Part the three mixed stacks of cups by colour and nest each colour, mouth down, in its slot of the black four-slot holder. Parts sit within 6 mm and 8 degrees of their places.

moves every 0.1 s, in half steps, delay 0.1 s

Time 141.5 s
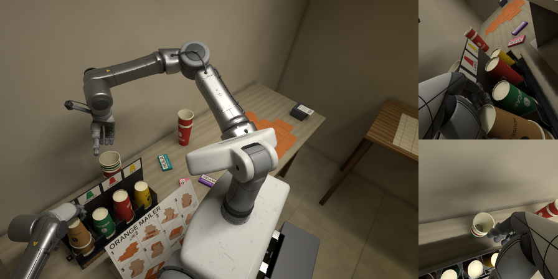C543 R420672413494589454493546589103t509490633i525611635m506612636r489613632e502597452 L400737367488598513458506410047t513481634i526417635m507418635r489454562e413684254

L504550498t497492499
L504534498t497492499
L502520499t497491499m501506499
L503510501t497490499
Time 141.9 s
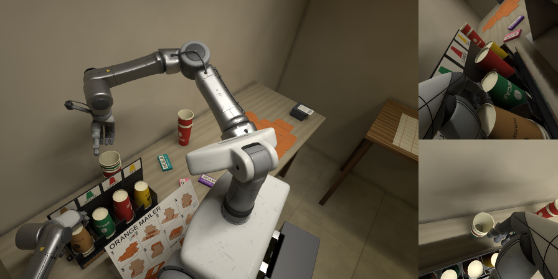C543 R420672413494589454493546589103t509490633i525611635m506612636r489613632e502597452 L400746367488598513458507410051t513484634i526416635m506417636r489454562e415688255

Lt497490499
L502500499t497489499
Lt497489499
Lt498489498
R507500506 Lt499494499i500501500m500503499
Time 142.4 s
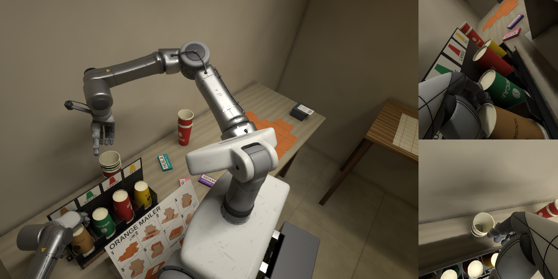C543 R420673413494589454493546589103t509490633i525611635m506612636r489613632e501597452 L400748367487598513458506410053t513485634i526416635m508416636r489454562e415689255

R512502517 L502500499t500499500i500501500m500501500
R521506537500498500500 Lt500501500i500499500m500499500
R532510560500496500500
R544516581498496501500e553514539 L504496500t500501500i500499500m500499500
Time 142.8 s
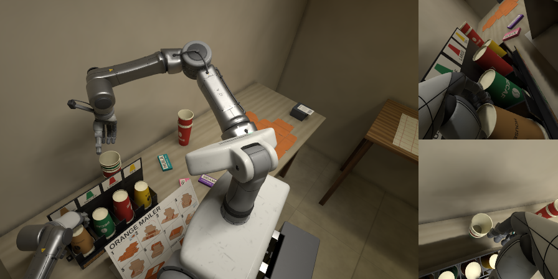C543 R422673417494589454493545589103t509490633i525611635m506612636r489613632e504598454 L400748367488598513458507410055t512487634i526415635m508415636r489454562e415689255

R550520600496494502500 L504492500i500499500m500499500
R555522611496494500500 L503484501t499504500i500495500m500495500
R557522615496494500500 L503470501t499507500i500492500m500491499r500501504
R555522611496494502500 L504452498t499508499i499490500m499490499r500501506
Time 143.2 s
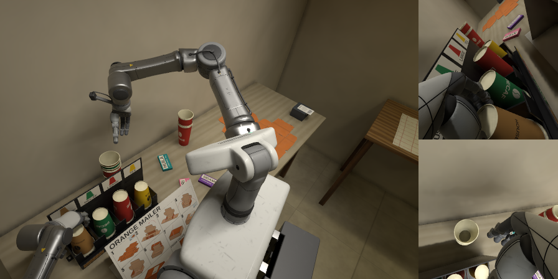C543 R433678439496587451488548587103t509490633i525611635m506612636r489613632e523603466 L400746367487598513458506410062t512490634i526411635m508411636r489454562e414687254

R556522608498494501500e568524528 L506436495r500501506
R556520608500494500500e563520522 L511420491t500502500r500501505
R557520606503494501500e555522519 L516406486
R556520604503496503500e551522516 L518394485
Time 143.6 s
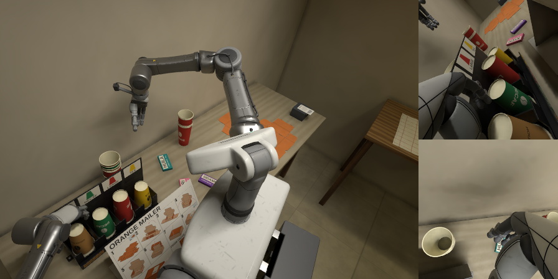C543 R445683463497586450484549586103t509490633i525611635m506612636r489613632e538608471 L402732366487598513458506409077t511496634i525403635m507403635r489456570e412680251

R558520603505498502500 L519382485501500497500r500500501
R558520603510498502500 L515376489504494494500
R559522601512500503500 L508372494508488488500
R558520599514500502500 L502370504511482482500
